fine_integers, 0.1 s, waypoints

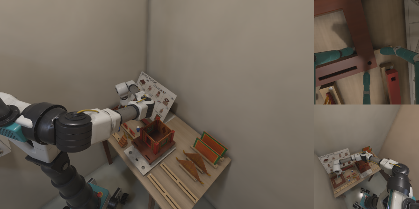R 628 -96 31, 15 -8 -99, 28 -95 12, 64, tips 0 -38 199, 33 19 200, -33 19 200. Base. Camera -206 -522 1037, 70 16 -69, 29 -96 7
62842,-9595,3135,30001,4436,2130,6363,0,-3839,19945,3304,1938,19983,-3281,1909,19958,0,0,0

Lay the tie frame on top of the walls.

62911,-9627,2345,30000,4424,2170,6382,0,-3810,19977,3374,1902,19992,-3283,1930,19964,12,66,2
